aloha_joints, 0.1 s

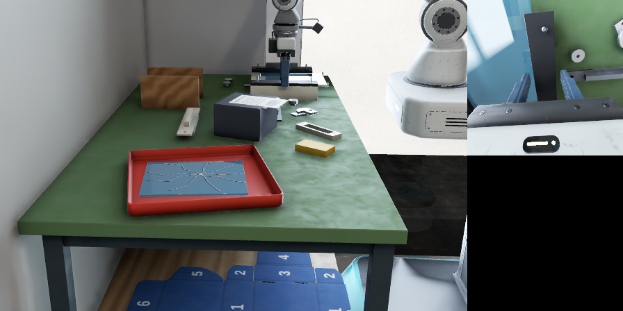R joints 9 23 129 0 28 -12, 452 -59 54, -1 0 -100, -6 100 0, 51. Torso joints 484. Base. Camera 435 1506 402, 9 -93 -34, -99 -10 0
[0.149, 0.405, 2.252, 0.003, 0.491, -0.212, 0.47, 0.484, 0.000, 0.000, 0.000]

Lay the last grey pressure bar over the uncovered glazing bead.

[0.149, 0.387, 2.250, 0.003, 0.512, -0.211, 0.47, 0.484, 0.000, 0.000, 0.000]
